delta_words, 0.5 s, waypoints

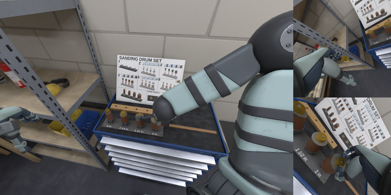R 51 447 326, 1 100 0, 8 0 100, 17, tips 8 19 91, 16 59 92, 5 38 53, -8 36 47. L -318 276 157, 0 100 1, 39 1 -92, 81, tips 13 10 103, 18 -89 104, 3 -89 105, -11 -90 102. Base. Camera 548, 0 68 73, 100 0 0

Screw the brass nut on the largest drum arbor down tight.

R left 1 up 58 near 8 tipaway 0 open 5t505497499i498505499m500499509r500498508 L right 0 B500500500
